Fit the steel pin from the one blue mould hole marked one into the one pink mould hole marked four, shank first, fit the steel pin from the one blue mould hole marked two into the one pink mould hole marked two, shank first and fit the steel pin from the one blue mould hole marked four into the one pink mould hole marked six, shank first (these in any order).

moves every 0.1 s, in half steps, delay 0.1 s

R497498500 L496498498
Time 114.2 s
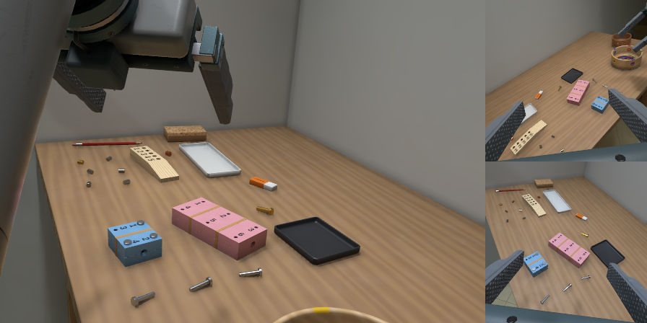C520 R482531370513560579599498485128e458558268 L400497448587547488483507402128e258446446

R494504505497502500500
R488516516494504500500
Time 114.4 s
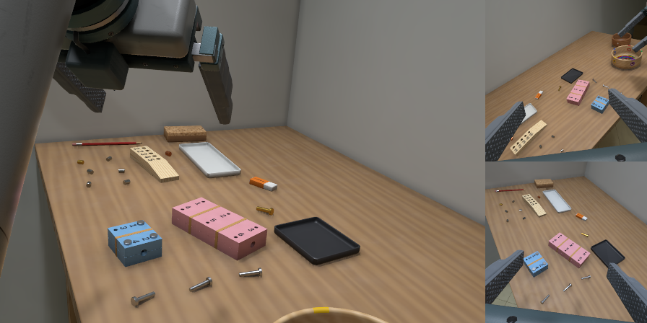C520 R482531370513560579599498485128e458558268 L400497448587547488483507402128e258446446

R477538534487506501500
R463560554480510502500
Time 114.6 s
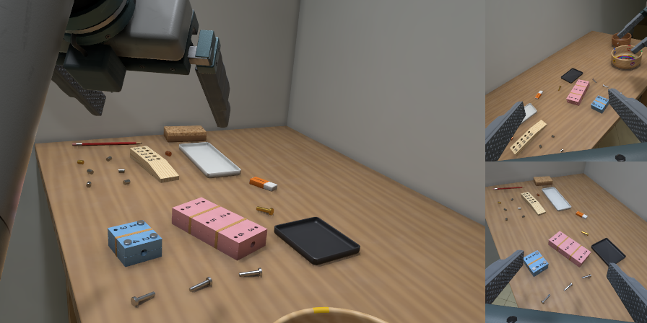C520 R481533372514561578599498483128e458557268 L400497448587547488483507402128e258446446

R455576570474514501500
R450584576472514501500
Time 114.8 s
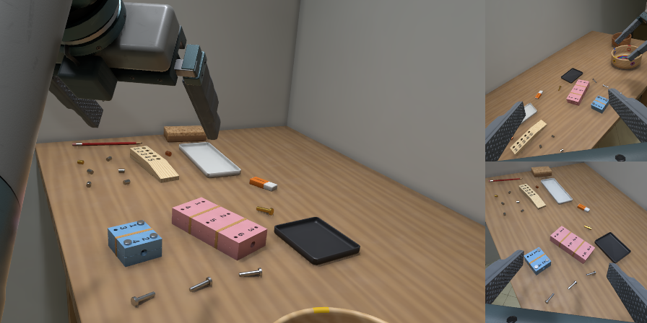C520 R477539377516567573598497480128e460555268 L399497448587547488483507402128e258446446

R450582573472514501500
R455574567474512501500
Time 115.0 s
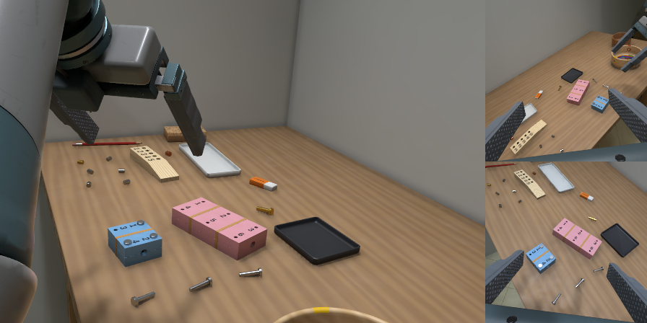C520 R473547384519573565597496476128e465548270 L399497448587547488483507402128e258446446

R458566558477512501500
R465554547482510500500
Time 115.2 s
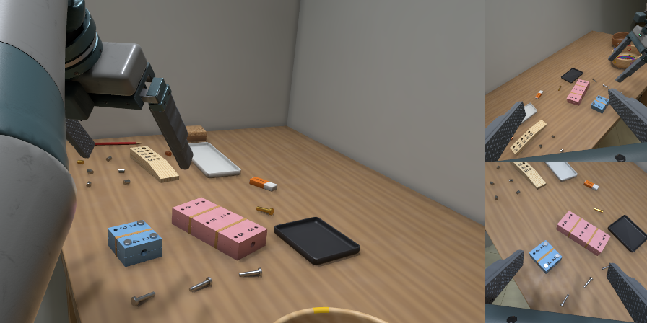C520 R470554391522578558596494473128e471537274 L400497448587547488483507402128e258446446

R472542538486508499500
R478534530487506501500
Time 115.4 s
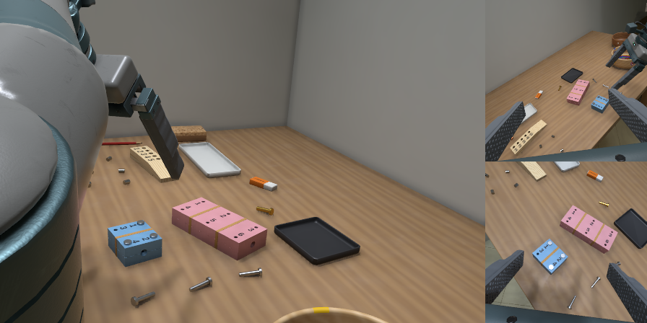C520 R467559395524582553595492470128e477522279 L400497448587547488483507402128e258446446

R481532527489506502500e515322575
R480532529489506502500e506346594
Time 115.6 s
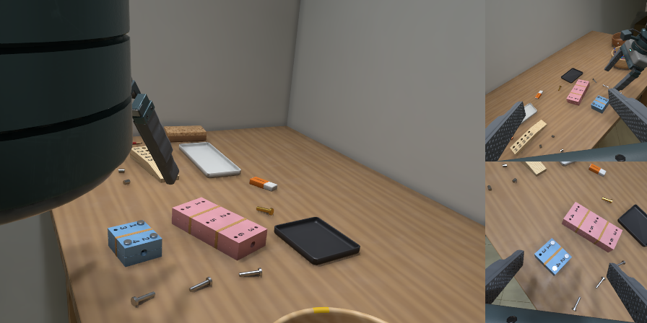C520 R465562398525584549594491468128e479504284 L400497448587547488483507402128e258446446

R472540538487506503500 L499498499
R466548546483508502500
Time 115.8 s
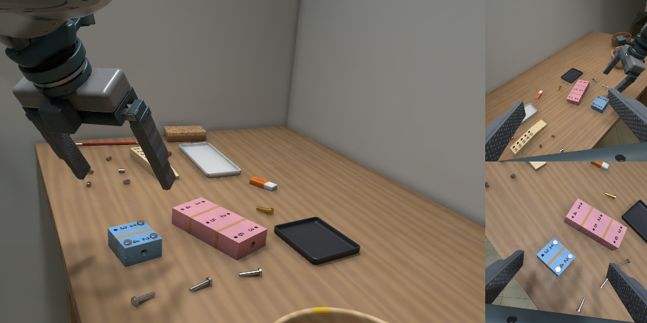C520 R464565400525585545594490466128e480490292 L399497448587547488483507402128e258446446

R463554552482508500500
R465550547484508500500
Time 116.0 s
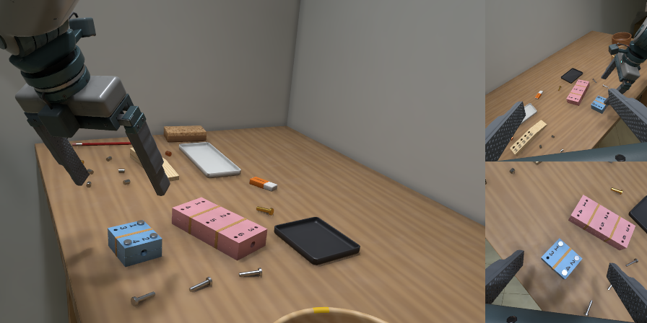C520 R461570405526588540593488464128e480478305 L400497448587547488483507402128e258446446

R472536535489506502500
R483518517
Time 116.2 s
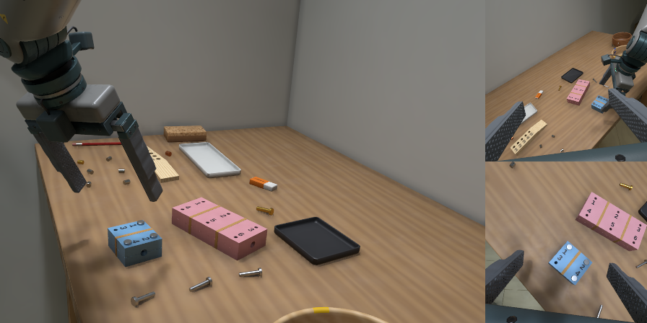C520 R458575409527590534592486462128e478472320 L400497449587547488483507402128e258446446

R491506505 L498496494
R496500498500500500500
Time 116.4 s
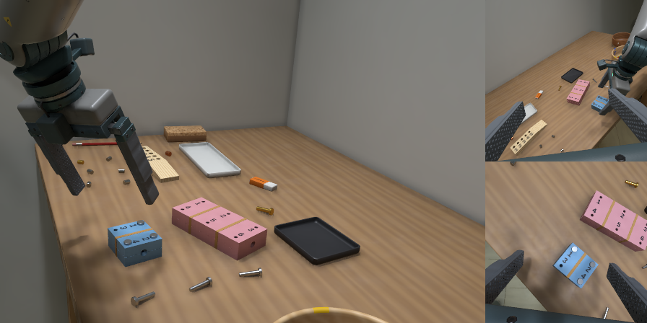C520 R457576411527591532591486462128e477470327 L400497449587547488483507402128e258446446

hold
hold
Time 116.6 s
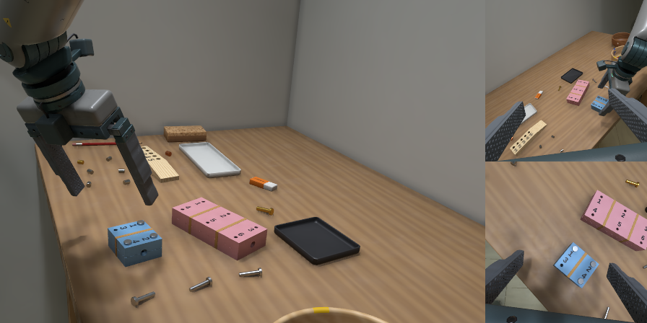C520 R457577410527591532591487462128e477470327 L400497448587547488483507402128e258446446

hold
hold
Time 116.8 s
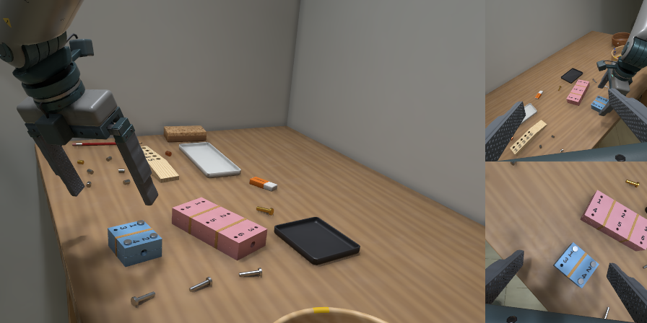C520 R457577411527591532591486462128e477470328 L400497448587547488483507402128e258446446

R497496497
R496494498
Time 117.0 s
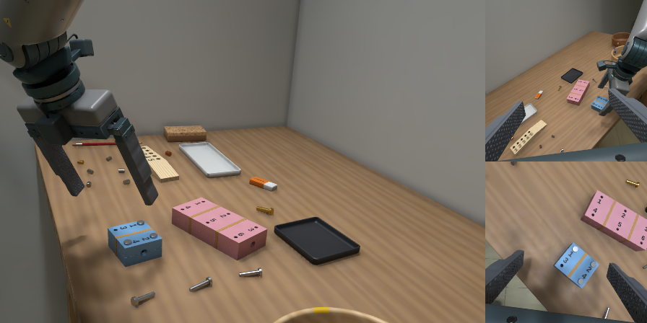C520 R457577411527591532591486462128e477470328 L400497448587547488483507402128e258446446

R496494498
hold
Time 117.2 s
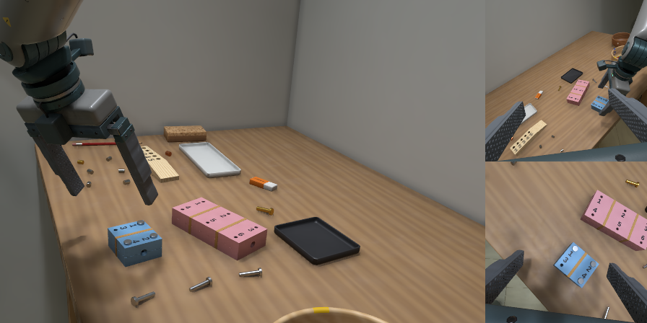C520 R457576411527591532591486462128e477470327 L400497448587547488483507402128e258446446

hold
R499498499499500501488
R503502500496500504500
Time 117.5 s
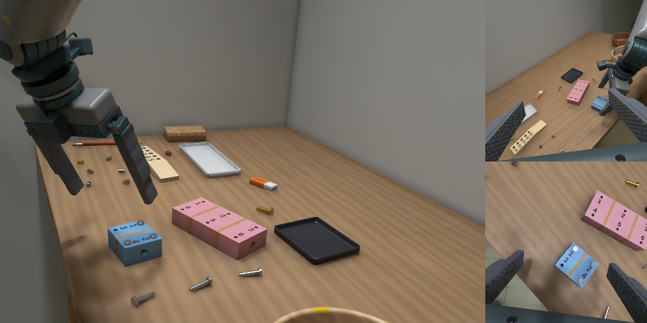C520 R457576411527591532591486462128e477470327 L400497448587547488483507402128e258446446

R508506503490500506460
R516512509481500514468
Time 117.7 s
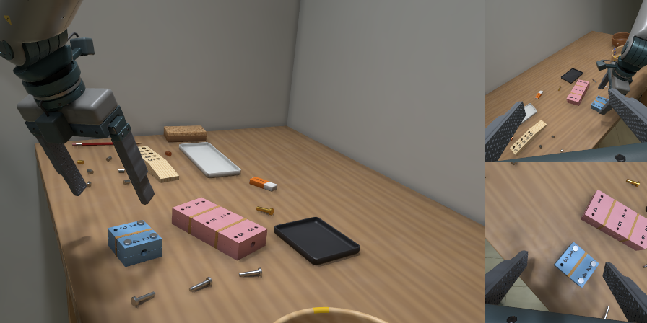C520 R457576411526591531592487462116e477470328 L400497448587547488483507402128e258446446

R523518514473500521465
R527520519470500527500
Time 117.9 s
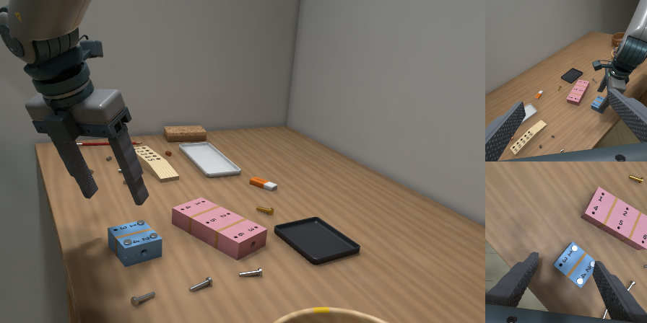C520 R458578411523594527592488462084e476469329 L400497448587547488483507402128e258446446

R527520519469500528472
R522522515470500527500
